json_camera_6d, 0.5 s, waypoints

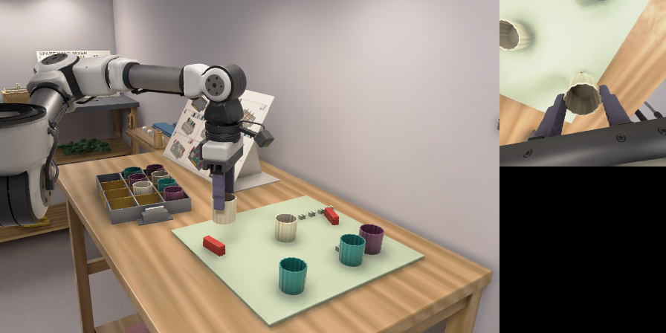R -51 61 840, -2 95 32, -25 31 -92, 48. Base. Camera 467, 3 -95 -32
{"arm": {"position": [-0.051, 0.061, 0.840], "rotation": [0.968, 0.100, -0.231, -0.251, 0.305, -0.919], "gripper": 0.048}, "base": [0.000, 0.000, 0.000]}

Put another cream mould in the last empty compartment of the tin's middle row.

{"arm": {"position": [-0.180, 0.010, 0.969], "rotation": [0.954, 0.123, -0.275, -0.300, 0.299, -0.906], "gripper": 0.042}, "base": [0.000, 0.000, 0.000]}
